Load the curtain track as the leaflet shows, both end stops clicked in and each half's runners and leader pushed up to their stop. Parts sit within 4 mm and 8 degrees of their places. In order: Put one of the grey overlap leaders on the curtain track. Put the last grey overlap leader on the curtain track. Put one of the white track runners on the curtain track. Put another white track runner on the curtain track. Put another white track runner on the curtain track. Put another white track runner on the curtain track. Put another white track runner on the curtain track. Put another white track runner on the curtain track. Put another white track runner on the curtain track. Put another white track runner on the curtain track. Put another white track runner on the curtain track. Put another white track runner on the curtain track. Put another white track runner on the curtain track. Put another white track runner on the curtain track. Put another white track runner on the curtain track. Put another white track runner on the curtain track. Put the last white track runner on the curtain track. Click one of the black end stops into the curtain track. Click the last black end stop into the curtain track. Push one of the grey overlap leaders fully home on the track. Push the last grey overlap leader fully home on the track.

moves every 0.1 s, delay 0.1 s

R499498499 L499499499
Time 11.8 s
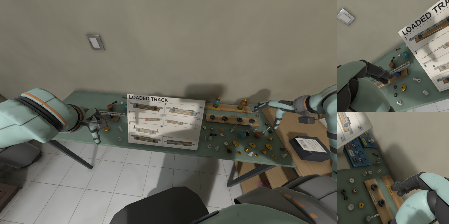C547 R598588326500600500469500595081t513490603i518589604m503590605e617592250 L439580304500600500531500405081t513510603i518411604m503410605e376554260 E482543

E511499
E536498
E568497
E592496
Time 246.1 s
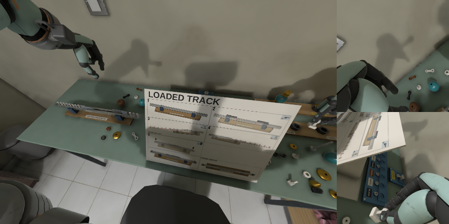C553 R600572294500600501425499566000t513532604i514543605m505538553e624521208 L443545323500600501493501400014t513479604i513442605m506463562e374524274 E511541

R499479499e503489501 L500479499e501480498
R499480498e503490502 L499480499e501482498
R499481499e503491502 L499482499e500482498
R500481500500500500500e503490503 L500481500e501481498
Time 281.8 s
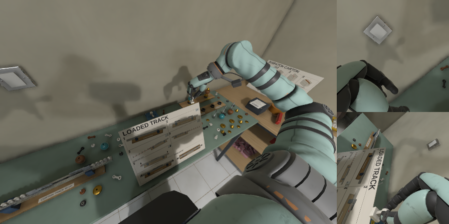C545 R516570344493599512400494498000t513532604i515542605m505538553e601554313 L385555281500600500560500420014t513479604i513442605m506463562e369529196 E470541

R434497477497527503500e459488538
R433497477497527503500e442495545
R433497477498527503500e427497545
R433498477498527503500e417492538
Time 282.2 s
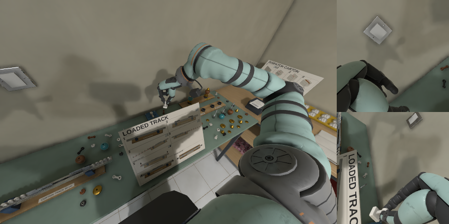C545 R488570334497600509408493538000t513532604i515543605m505538552e577550331 L385555281500600500560500420014t513479604i513442605m506463562e369529196 E470541

R433504476499527502500e408485527
R433512476499528502500e404484514
R433527476499528502500e405491502
R435543476499527501500e408501490
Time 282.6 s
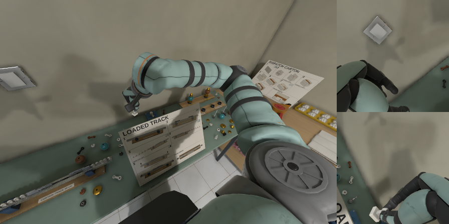C545 R459575324499600507431494573000t513532604i515543605m505538552e537544338 L385555281500600500560500420014t513479604i513442605m506463562e370529196 E470541

R441555479500524501500e417516481
R450563482500521501500e432529476
R466567487500515501500e453539478
R480566492501509501500e473544482
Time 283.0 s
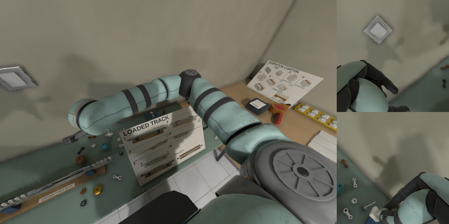C545 R436601316502600505460496592000t513532604i515543605m505538552e508555329 L385555281500600500560500420014t513479604i513442605m506463562e370529196 E470541

R491566496e488546486
R498565498e497543488
R501560499e500537488
R501551499
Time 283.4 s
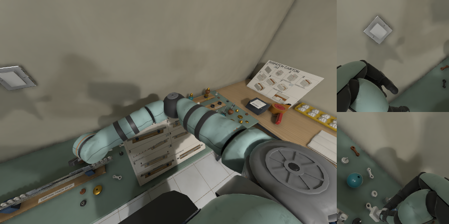C545 R432629315502600506465495594000t513532604i515543605m505538552e505572323 L385555281500600500560500420014t513479604i513442605m506463562e370529196 E470541

R501536499
R501521499500500501500
R501509500
hold
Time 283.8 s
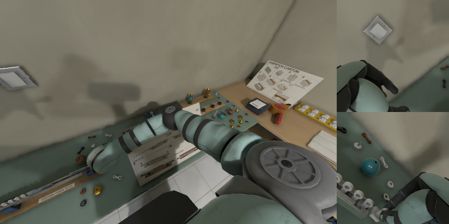C545 R432644315501600506465495594000t513532604i515543605m505538552e505579320 L385555281500600500560500420014t513479604i513442605m506463562e370529196 E470541

hold
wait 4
R502499500
hold
R502498499
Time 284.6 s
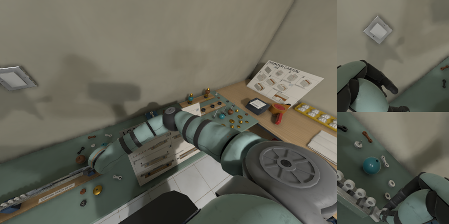C545 R432644315501600506465495594000t513532604i515543605m505538552e505579320 L385555281500600500560500420014t513479604i513442605m506463562e370529196 E470541

hold
hold
R501498499499498500500
R500498498498496500500
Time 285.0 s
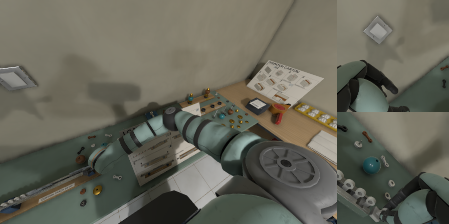C545 R432644315501600506465495593000t513532604i515543605m505538552e505579321 L385555281500600500560500420014t513479604i513442605m506463562e370529196 E470541

R498498498498497500500i501494498
R497498497
R497499497
R496499497
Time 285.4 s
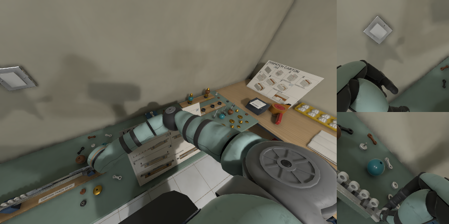C545 R430644314501600503462497592000t514533604i515544605m505538552e504579320 L385555281500600500560500420014t513479604i513442605m506463562e370529196 E470541

hold
hold
hold
R500498499
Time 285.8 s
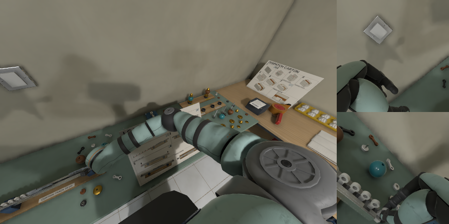C545 R429644313501600503461497592000t514533604i515544605m505538552e504579320 L385555281500600500560500420014t513479604i513442605m506463562e370529196 E470541

R498498497
R496498496
R495498496
R495498497
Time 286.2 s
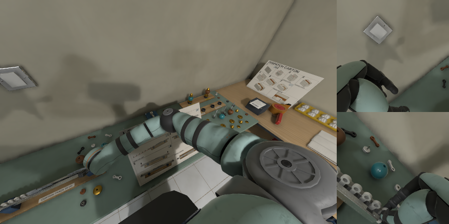C545 R427644312501600503461497592000t514533604i515544605m505538552e502579318 L385555281500600500560500420014t513479604i513442605m506463562e370529196 E470541

R497498498
hold
R501498499
hold
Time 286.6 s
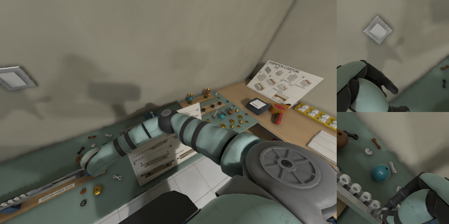C545 R426644312501600503461497592000t514533604i515544605m505538552e501579318 L385555281500600500560500420014t513479604i513442605m506463562e370529196 E470541

hold
hold
Rt501504498i500495498
Rt500501500i500499500
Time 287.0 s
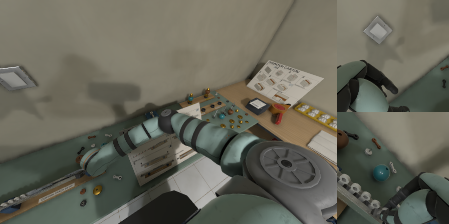C545 R426644311501600503461497592000t514533604i515544605m505538552e501579318 L385555281500600500560500420014t513479604i513442605m506463562e370529196 E470541

Rt500499500i500501500
Rt500499500i500502500
Rt500498500i500502500
Rt500498500i500503500
